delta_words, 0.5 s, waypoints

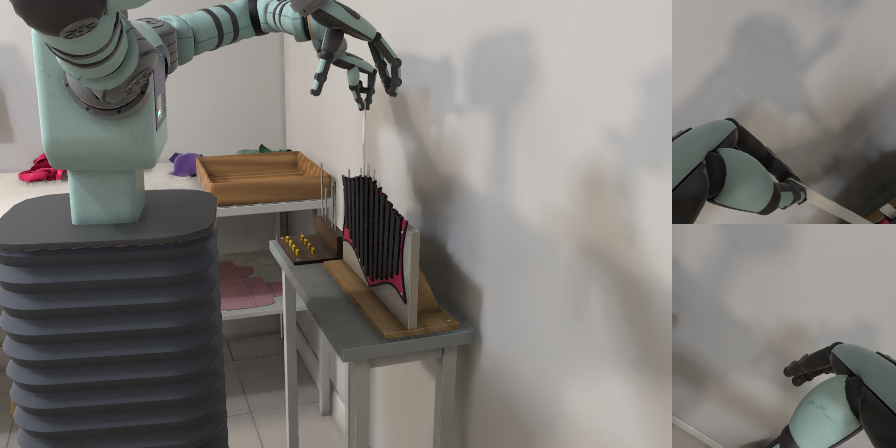R 23 98 927, 0 100 0, 99 0 14, 81, tips 13 -10 103, 18 89 104, 3 90 105. L 57 186 1438, 9 100 1, -92 9 -38, 0, tips 13 -35 105, 14 -45 106, 6 -37 56. Base. Camera 581, 0 29 96, 100 0 0

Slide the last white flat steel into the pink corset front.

R right 0 tipaway 0t500500500 L right 1 down 101 near 2 tipaway 0 open 1t501494498i501506497m500501501 B500500500
